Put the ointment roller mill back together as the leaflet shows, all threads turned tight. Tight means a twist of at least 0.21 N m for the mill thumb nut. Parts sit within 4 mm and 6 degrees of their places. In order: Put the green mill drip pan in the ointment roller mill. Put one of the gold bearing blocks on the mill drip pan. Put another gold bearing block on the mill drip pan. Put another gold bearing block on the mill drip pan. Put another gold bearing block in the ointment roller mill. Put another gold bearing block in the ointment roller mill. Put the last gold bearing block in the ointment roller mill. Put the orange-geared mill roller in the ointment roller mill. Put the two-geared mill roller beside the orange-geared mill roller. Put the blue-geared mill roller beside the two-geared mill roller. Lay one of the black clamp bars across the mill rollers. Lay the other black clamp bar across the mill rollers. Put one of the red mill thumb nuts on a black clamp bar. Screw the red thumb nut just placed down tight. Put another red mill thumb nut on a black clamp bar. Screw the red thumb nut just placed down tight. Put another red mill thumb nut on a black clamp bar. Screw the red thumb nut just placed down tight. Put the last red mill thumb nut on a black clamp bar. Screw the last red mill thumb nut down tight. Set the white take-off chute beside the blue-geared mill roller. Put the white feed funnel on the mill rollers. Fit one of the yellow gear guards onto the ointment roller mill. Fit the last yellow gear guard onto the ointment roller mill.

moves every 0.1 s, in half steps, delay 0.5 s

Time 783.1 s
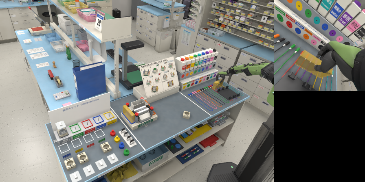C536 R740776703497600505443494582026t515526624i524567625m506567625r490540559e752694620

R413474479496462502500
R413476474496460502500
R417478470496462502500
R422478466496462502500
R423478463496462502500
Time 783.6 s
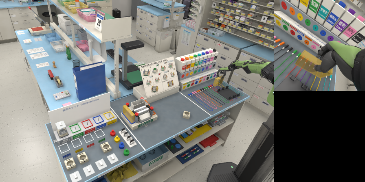C536 R737765703492600496436498577026t515526624i524567625m506567625r490542557e750689623

R422478462498460501500
R423478457499462503500
R424476454497462503500
R422474451495462504500
R421472447495462504500
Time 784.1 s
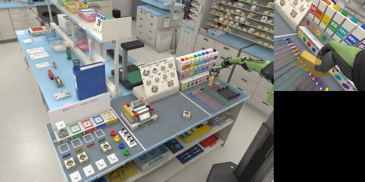C536 R715759696494599490413500550026t515526624i524567625m506567625r490542557e744682626

R420470445497462503500
R418466442497462503500
R421464438497462503500
R425462437497462503500
R438466442497468503500
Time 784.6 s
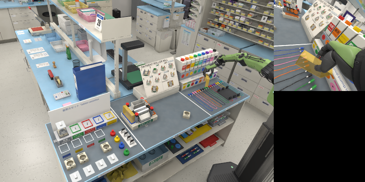C536 R692752683496599485401498513026t515526624i524567625m506567625r490542557e735674628

R452472453497476503500
R474484474499486503500
hold
hold
R502498499
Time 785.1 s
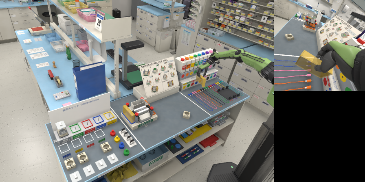C536 R671743668499598482403495478026t515526624i524567625m506567625r490542557e724665629

hold
B506500505
B517500513
B530501522
B542501530
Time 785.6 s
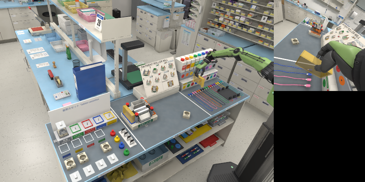C536 R666741663500598482405494469026t515526624i524567625m506567625r490542557e722664628

R487500494501500497500 B551502536
R491500493 B558502541
B563502545
B566503547
B565503549
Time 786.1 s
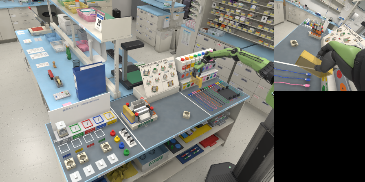C536 R652740657500598481407493465026t515526624i524567625m506567625r490542557e704664623

B563503546
B558502541
B551502537
B541501530
B531501522
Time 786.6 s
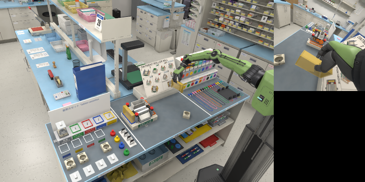C536 R596741627504598482414494450026t515526624i524567625m506567625r490542557e653664602

B519501513
R508498506
hold
R508496506
hold
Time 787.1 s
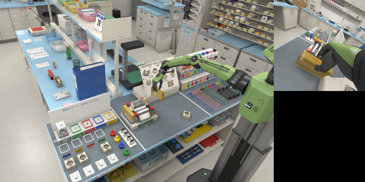C536 R556741597507598483421495439026t515526624i524567625m506567625r490542557e622664584

hold
Rt502508498i499496499m499495498r500501500
hold
hold
hold
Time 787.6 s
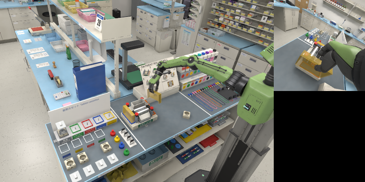C536 R552740593507598482422494438026t515526624i524567625m506567625r490542557e616664580

hold
B500500500
hold
Rt500509498m500497499
hold
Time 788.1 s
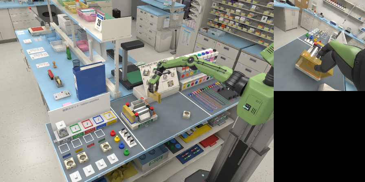C536 R551740592507598483422494437026t516526624i524567625m506567625r490543557e616664579

hold
R502500500
R504510500
R510522500502500502500
R514536499506500504500t499508498
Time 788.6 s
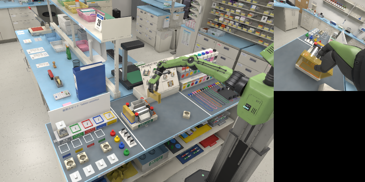C536 R551741592507598483422494437026t516526624i524567625m506567625r490543557e616664579

R512544499508500506500
R500542492508504508500
R485534485510506508500
R471522477510506508500
R465512473510506508500
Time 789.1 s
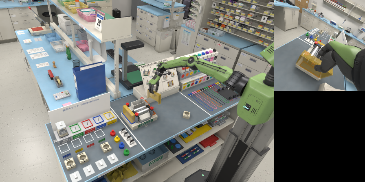C536 R552744592506598484422494437026t516526624i524567625m506567625r490543557e617665580

R469506477508506506500
R477504483506506504500
R488500491
R496500496500500502500
hold
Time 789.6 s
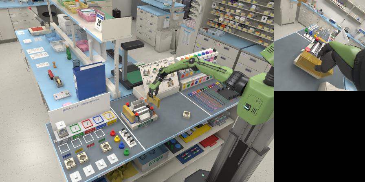C536 R549753589499600492420495440026t514526624i524567625m506567625r490543557e618666580

hold
hold
R496498500500506500500
R494498500498510500500
R494498498
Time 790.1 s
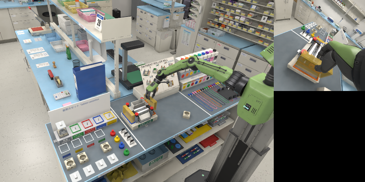C536 R544754586496600496419495442026t514526624i524567625m506567625r490543557e617665580

R498498498500502500500
hold
hold
hold
R502496500
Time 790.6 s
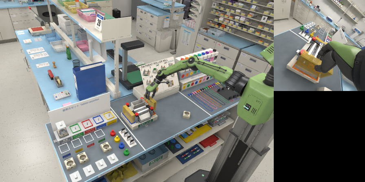C536 R544754586496600495417494445026t514526624i524567625m506567625r490543557e617665580

R502488500
R502484500
R500488498
R500494498t502508498
hold
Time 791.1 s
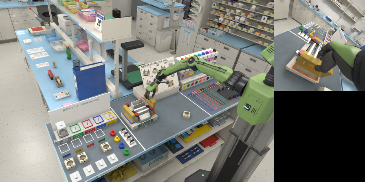C536 R543754586496600495416494446026t514526624i524567625m506567625r490543557e617665580

hold
hold
hold
R504508498502502502500
R504514496504502504500
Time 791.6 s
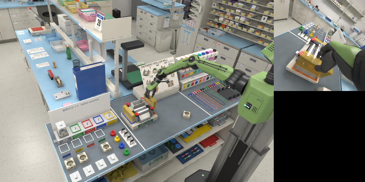C536 R543751586496600495416494446026t515526624i524567625m506567625r490543557e617663580

R504512496t500508498
hold
R500500500
hold
hold
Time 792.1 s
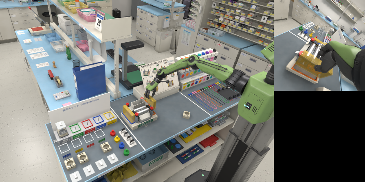C536 R544753586496600496416494446026t516526624i524567625m506567625r490543557e618663580

R500500500502496502500
R502502500502494504500
R502502500502496502500
hold
hold
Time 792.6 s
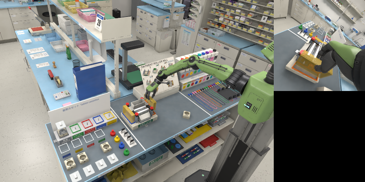C536 R544754586495600497416494446026t515526624i524567625m506567625r490543557e618663580

hold
hold
hold
R500498500498500500500
hold
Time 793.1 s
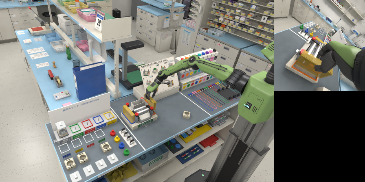C536 R544754586493600498417493444026t515526624i524567625m506567625r490543557e618664581

hold
hold
hold
hold
R500504500e498506500
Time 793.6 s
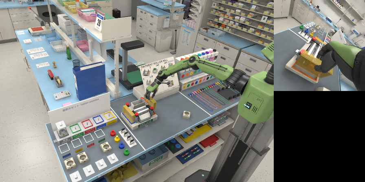C536 R544754586493600497417493444026t515526624i524567625m506567625r490543557e618664581

R500518500e498520500
R498532500t499508498i500496499e498534500
R498538500e500538500
R498530500e500532500
R500514500
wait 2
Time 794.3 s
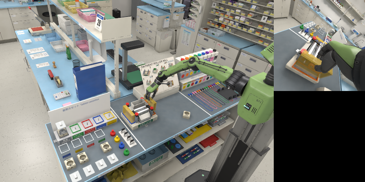C536 R544756586493600497417493444026t515526624i524567625m506567625r490543557e618666581

hold
Rt501508499
hold
hold
hold
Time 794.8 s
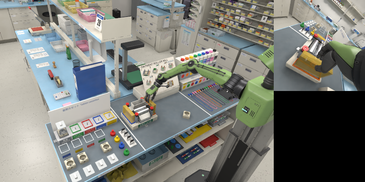C536 R544762586493600497417493444026t514526624i524567625m506567625r490543557e618672581

hold
hold
R500500500500502500500
R498500500500502498500
R498500498500504498500t502509498
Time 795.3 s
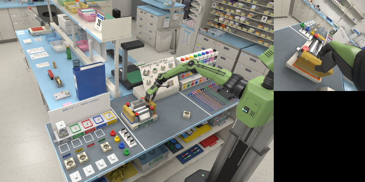C536 R544762586493600497417493444026t514526624i524567625m506567625r490543557e618672581

R498498498502504496500
R500498498502504498500
R500500498500504498500
hold
hold
R500498500
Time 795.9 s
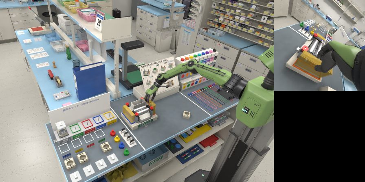C536 R544762586495600498416494446026t515526624i524567625m506567625r490543557e617671580

hold
hold
hold
R502498500500498502500
R504500500
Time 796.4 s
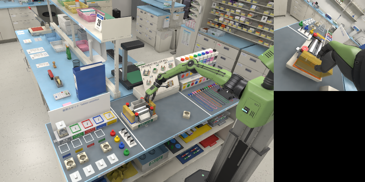C536 R544762586496600498415495448026t515526624i524567625m506567625r490543557e617671580

R504502500502498502500
R502504498502498502500
R502506498
R502506498502500502500
hold
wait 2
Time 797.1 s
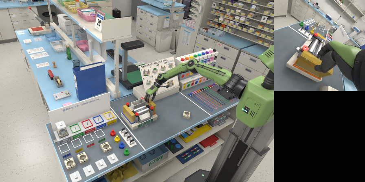C536 R544762586495600498416495446026t515526624i524567625m506567625r490543557e618671581

R500500498
hold
hold
hold
hold
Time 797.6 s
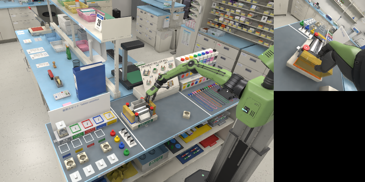C536 R544763585494600499416494446026t515526624i524567625m506567625r490543557e618672581

hold
R500500500
R500502500
R500504500
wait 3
Rt500506499i500497500m500498500
Rt500501500i500499500m500499500
Rt500499500i500501500m500501500
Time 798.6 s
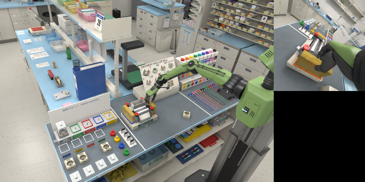C536 R544764586493600499416494446026t515526624i524567625m506567625r490543557e618672581

Rt500498500i500503500m500502500
Rt500498500m500503500
Ri500502500m500502500r500499501
Rr500498505
Rr500498506
Rr500499505
hold
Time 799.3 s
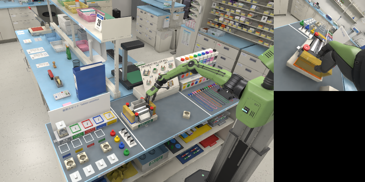C536 R544764585493600499416494446029t515524625i524568625m506568625r490543557e619672581

hold
R498488500496498496500
R498474502494494494500
R496454504490490490500r500500501
R496438502486490489500i499501500m501501500r500499502
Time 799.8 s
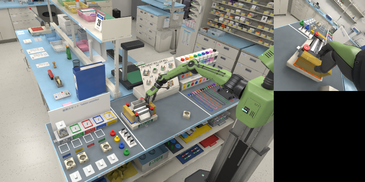C536 R544764586493600499416494446032t515523625i524570625m506570625r490541563e619672581

R486422499483496485500r500499502
R474410495485504483500t500497500i500504500m500504500r500500502
R460406490487516483500t500488500i500512500m500512500r500500501
R451410484489524482500t500487500i500513500m500513500r500500501
R451418480491526484500
